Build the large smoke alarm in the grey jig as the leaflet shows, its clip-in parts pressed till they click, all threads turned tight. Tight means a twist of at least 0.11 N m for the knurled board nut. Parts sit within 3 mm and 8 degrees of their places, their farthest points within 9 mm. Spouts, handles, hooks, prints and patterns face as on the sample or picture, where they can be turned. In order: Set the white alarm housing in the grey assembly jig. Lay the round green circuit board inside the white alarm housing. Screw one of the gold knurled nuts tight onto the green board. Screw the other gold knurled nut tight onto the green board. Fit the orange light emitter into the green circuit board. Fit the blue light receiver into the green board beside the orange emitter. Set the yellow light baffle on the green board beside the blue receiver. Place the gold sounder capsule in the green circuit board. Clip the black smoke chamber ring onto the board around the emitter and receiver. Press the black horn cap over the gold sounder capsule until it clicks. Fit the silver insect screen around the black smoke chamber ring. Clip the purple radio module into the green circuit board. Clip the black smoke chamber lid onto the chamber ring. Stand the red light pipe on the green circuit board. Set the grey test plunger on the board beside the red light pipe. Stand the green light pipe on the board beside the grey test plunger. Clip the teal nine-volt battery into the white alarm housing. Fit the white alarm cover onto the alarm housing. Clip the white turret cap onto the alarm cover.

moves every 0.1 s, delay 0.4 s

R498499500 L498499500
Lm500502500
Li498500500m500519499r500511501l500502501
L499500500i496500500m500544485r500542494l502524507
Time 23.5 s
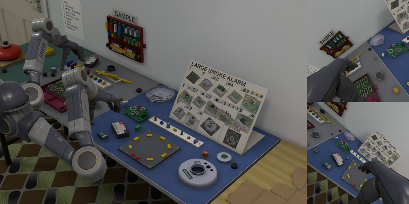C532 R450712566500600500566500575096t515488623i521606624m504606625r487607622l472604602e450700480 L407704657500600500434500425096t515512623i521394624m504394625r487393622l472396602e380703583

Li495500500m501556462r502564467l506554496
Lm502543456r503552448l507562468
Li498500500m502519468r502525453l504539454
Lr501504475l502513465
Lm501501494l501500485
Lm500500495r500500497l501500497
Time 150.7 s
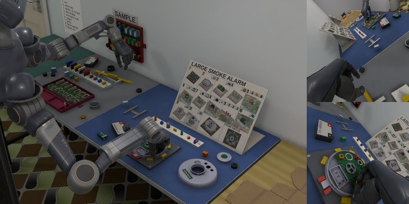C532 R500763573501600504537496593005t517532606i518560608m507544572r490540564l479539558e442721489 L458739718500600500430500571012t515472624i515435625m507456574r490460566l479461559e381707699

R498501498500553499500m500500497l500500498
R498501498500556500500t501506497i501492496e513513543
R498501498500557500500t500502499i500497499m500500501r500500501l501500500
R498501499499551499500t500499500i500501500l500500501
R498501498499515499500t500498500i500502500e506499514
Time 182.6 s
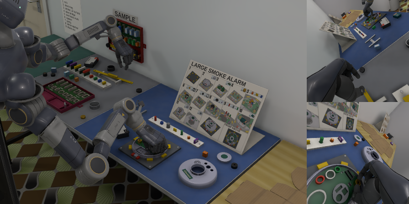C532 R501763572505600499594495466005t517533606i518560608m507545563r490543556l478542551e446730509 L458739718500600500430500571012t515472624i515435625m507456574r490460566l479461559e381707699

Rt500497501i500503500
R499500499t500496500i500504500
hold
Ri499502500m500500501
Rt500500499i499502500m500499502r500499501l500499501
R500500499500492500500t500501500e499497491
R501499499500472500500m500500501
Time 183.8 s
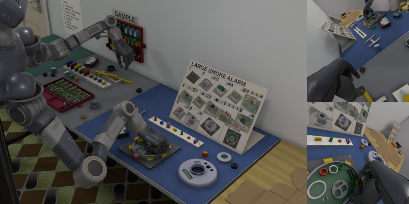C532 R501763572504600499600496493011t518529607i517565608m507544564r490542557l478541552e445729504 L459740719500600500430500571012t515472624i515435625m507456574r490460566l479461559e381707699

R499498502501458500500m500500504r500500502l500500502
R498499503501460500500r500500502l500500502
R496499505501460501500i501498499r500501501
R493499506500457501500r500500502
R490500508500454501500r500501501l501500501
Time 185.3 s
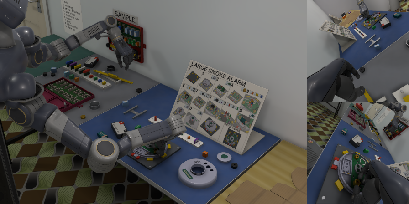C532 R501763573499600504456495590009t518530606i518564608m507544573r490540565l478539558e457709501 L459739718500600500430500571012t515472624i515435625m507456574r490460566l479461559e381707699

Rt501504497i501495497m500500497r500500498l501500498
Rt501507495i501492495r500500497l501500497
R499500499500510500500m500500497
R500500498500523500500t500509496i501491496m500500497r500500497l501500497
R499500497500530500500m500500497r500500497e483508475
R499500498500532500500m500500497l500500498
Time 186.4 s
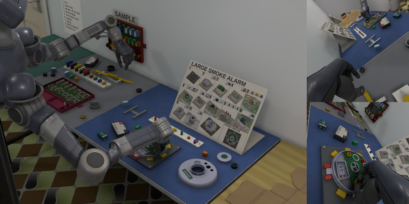C532 R501763573500600504501496600004t517533606i518560607m507544568r490540561l479540555e450712491 L458739718500600500430500571012t515472624i515435625m507456574r490460566l479461559e381707699

R499501498500532501500
R499501499500532500500m500501498r499501499l500501499
R500501499500532500500
R499501499501533500500
R499501500500534500500r500501499l500501499
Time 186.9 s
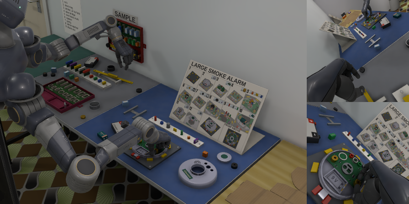C532 R501763572502600504556496583004t517533606i518560607m507544564r490541557l479541552e444713483 L458739718500600500430500571012t515472624i515435625m507456574r490460566l479461559e381707699

R500501500500534500500
R500501499500533500500e508513525
R499501499500532501500
R499501499499532501500
R499501499499532501500
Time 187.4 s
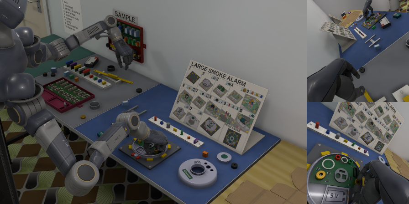C532 R501763572505600502593495538005t518533606i518560608m507545563r490542556l478542551e441721488 L458739718500600500430500571012t515472624i515435625m507456574r490460566l479461559e381707699

R499501499499532500500e512504532
R499501499499522500500
hold
R500501498500502501500
hold
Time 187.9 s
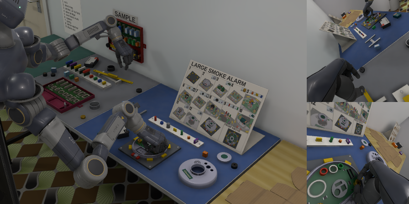C532 R501763572505600500598495479005t517533606i518560608m507545563r490542556l478542551e446727502 L458739718500600500430500571012t515472624i515435625m507456574r490460566l479461559e381707699

Rt502507496i501493496r500501500
Rt501503499i501497499
Rt500499500i500501500r500499500
Rt500498500i500502500r500499500
Rt500497500i499503500
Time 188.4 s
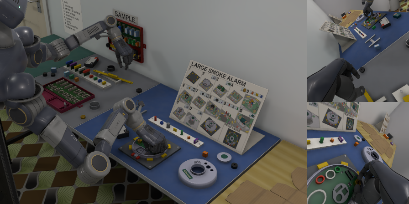C532 R501763572505600499594495466005t517533606i518560608m507545563r490543556l478542551e448728508 L458739718500600500430500571012t515472624i515435625m507456574r490460566l479461559e381707699

Rt500497500i500503500
Ri500502500
Ri500501500
R499499499500499500500
R500499499500482500500
R500499499500461500500i500501500m500499503r500499502l500498502e488493462
R500499498500450500500m500499506r500499506l500499503
R500498499500448500500l500499503e488480457
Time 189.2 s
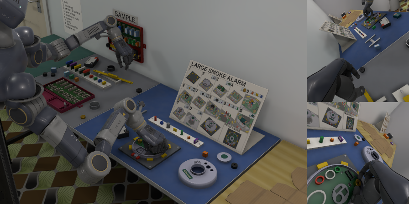C532 R501763572504600499594495466011t517529606i518563608m507545563r490542556l478542551e448728508 L459739718500600500430500571012t515472624i515435625m507456574r490460566l479461559e381707699

R500498500500451500500m500500506l501499506
R500499500501455500500t501500500m500500506r500500502
R499499500501457501500r500500502
R498498502501460501500r500500502
R497499504501462500500r500500502l500499501
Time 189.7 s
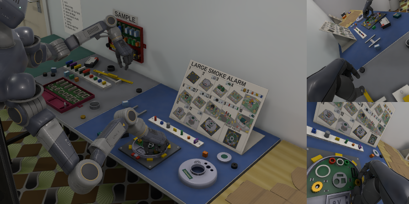C532 R501763572504600501595496532011t517529606i518564608m507544568r490541561l478541553e443722491 L458739718500600500430500571012t515472624i515435625m507456574r490460566l479461559e381707699

R495499505501460500500r500500502
R492500507500457500500
R489500508500454501500i500499499
R496500503500451500500e528492537
R498501502500453500500e530487542
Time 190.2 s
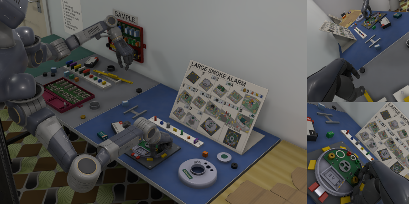C532 R503763571502600503546496589011t518529606i517565608m507544573r490541564l479540558e445711483 L459739718500600501430500571012t515472624i515435625m507456574r490460566l479461559e381707699

R500500501501471500500
R499500499
hold
Rt499504500i500496500m500500501r500500501l501500501
hold
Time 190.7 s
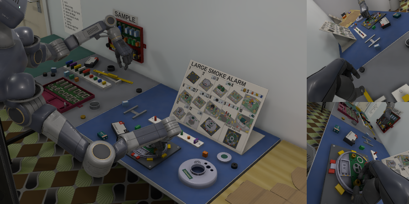C532 R501763573499600504464496593010t518529606i518564607m507544573r490541565l478539559e456708499 L458739719500600500430500571012t515472624i515435625m507456574r490460566l479461559e381707699

Rt500504500i501496500
Ri500497500
Rt501501499i501497499m500500499r500500499l500500499
Rt501504497i501494497m500500497r500500497l500500497
R500500499500502500500t501507496i502492496
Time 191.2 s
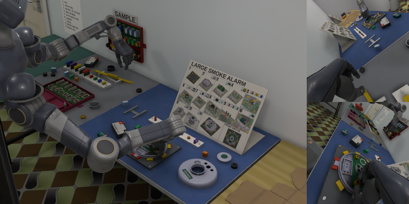C532 R501763573498600505456495590006t517532606i518562607m507544574r490541566l479539560e458708501 L458739718500600500430500571012t515472624i515435625m507456574r490460566l479461559e381707699

R500500499499514500500i501493496m500500497r500500497l501500497
R499500498500526500500t500509496i501491496m500500497r500500497l501501497
R499500498500531499500m500500497e482508474
R499500498500531500500m500500497r500500497l500500498
R500501498501531500500t501509496m500500497r500500497l500500498e485502479
R500501498501532500500
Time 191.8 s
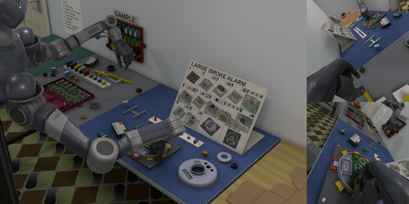C532 R501763573498600504464496593004t518533606i519560607m507544571r490541563l479539557e456708499 L459739718500600500430500571012t515472624i515435625m507456574r490460566l479461559e381707699

R500501498500532500500m500500497r500501497l500501498
R500501498500531500500
R499501498500531500500
R499501499500532501500m500501498r499501499l500501499
R499501499500532501500
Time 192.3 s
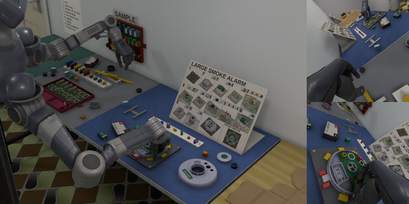C532 R501763573501600505522495597004t517533606i518560608m507544567r491540559l479540553e447711486 L458739718500600500430500571012t515472624i515435625m507456574r490460566l479461559e381707699

R500501499500532500500
R500501498500533500500r500501499l500501499
R500501498500533500500e503518519
R500502499499533500500
R499502499499532501500
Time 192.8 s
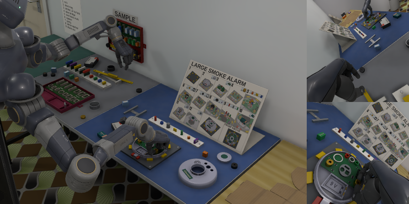C532 R501763572503600503572495569005t517533606i518560608m507545563r490542557l478541551e444712483 L458739718500600500430500571012t515472624i515435625m507456574r490460566l479461559e381707699

R499501498499532501500
R499501498499532501500e512508531
R499501498499532501500
R499501498499529500500
R499501498499518500500
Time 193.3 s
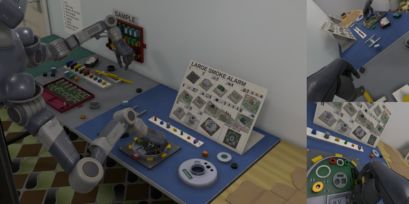C532 R501763572505600502598495517005t517533606i518560608m507545563r490543556l478542551e445722492 L458739718500600500430500571012t515472624i515435625m507456574r490460566l479461559e381707699

hold
hold
Rt501506497i501494497
Rt500502499i500498499
Rt500499500i500501500
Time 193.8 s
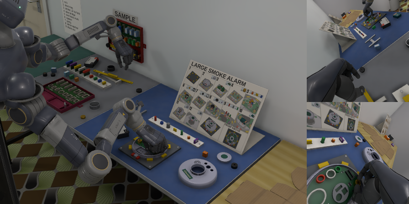C532 R501763572505600499594495467005t517533606i518560608m507545563r490543556l478542551e449726507 L458739719500600500430500571012t515472624i515435625m507456574r490460566l479461559e381707699

Rt500497500i500502500
Rt500496501i500504500
hold
Rt500498500
Rt500500499m500499503r500499502l500499501
R499499500501496500500i499501500e501497495
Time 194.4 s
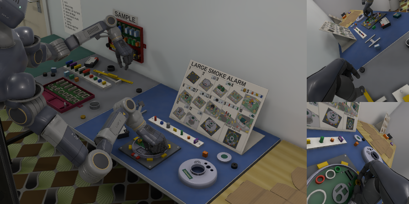C532 R501763572505600498594495466007t517531606i518561608m507545563r490543556l478542551e449726507 L458739718500600500430500571012t515472624i515435625m507456574r490460566l479461559e381707699

R500499500501478500500l500499502e495493477
R501499498500460500500m500500505r500498503l501498503
R500499498500452500500m500500506r500499506l501499505e485486456
R500498499500451500500m499500506
R500498500500453500500r500500504l500500502
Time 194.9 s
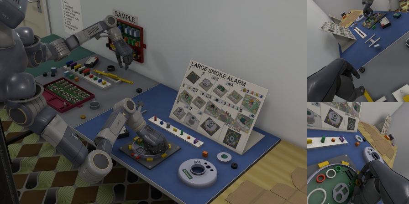C532 R501763572505600499596495473010t517529606i518564608m507544566r490542557l478541551e449725506 L458740719500600500430500571012t515472624i515435625m507456574r490460566l479461559e381707699

R500498500500455500500t501500500m500500502r500500502l500500502e501470476
R499498500501459500500m500500502r500500502
R498499502502463500500i500499500r500500502
R497500504501464500500l500500501
R495500505500463500500
